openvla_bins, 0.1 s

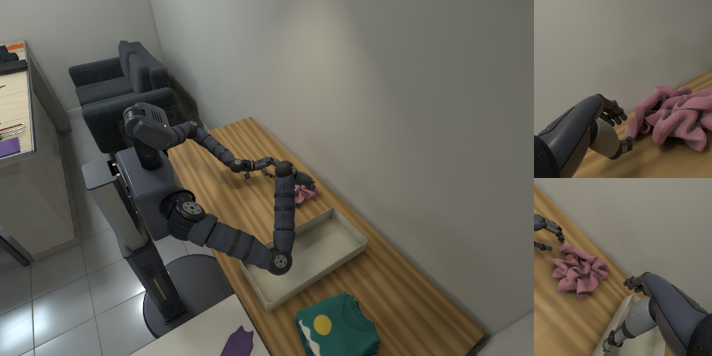R 131 58 1227, 0 72 69, 73 -47 49, 96, tips 15 -13 123, 21 106 124, 4 107 126, -13 107 122, -27 101 104. L 53 -26 1534, 66 51 55, -70 69 19, 31, tips 15 -25 124, 21 -72 125, 4 -71 125, -12 -74 122, -28 -75 109. Base. Camera 1896, 0 -72 -69

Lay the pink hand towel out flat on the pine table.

128 128 128 128 128 128 255 128 128 128 128 128 128 128 128 128 128 128 128 128 128 128 129 129 130 121 129 121 97 128 128 128 128 128 128 128 128 128 128 128 128 128 128 128 128 128 128
